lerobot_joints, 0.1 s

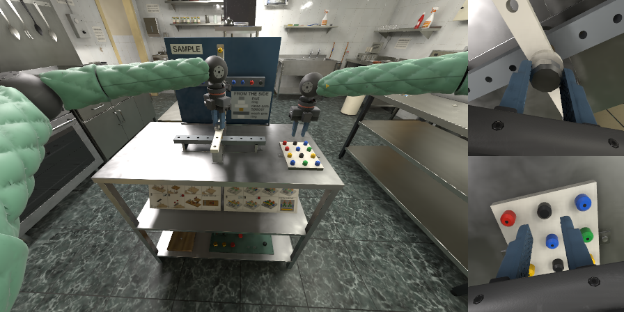R joints 122 47 -124 102 -71 77 -132, 787 -293 75, 0 0 -100, -3 -100 0, 32. L joints 104 34 -93 100 102 -92 -155, 771 70 129, 0 0 -100, -66 -75 0, 32. Torso joints 537. Camera 150 -1 430, 80 1 -61, 1 -100 0
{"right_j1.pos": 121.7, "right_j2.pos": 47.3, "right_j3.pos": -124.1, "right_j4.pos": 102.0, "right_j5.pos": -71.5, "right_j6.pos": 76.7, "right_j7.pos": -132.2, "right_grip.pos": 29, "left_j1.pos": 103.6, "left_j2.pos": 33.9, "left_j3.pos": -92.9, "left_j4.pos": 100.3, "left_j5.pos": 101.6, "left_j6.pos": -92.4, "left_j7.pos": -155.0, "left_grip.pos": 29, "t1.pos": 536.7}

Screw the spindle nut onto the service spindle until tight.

{"right_j1.pos": 121.8, "right_j2.pos": 47.3, "right_j3.pos": -124.1, "right_j4.pos": 102.0, "right_j5.pos": -71.4, "right_j6.pos": 76.7, "right_j7.pos": -132.2, "right_grip.pos": 29, "left_j1.pos": 103.3, "left_j2.pos": 34.0, "left_j3.pos": -92.8, "left_j4.pos": 100.3, "left_j5.pos": 101.4, "left_j6.pos": -92.6, "left_j7.pos": -160.0, "left_grip.pos": 0, "t1.pos": 536.2}
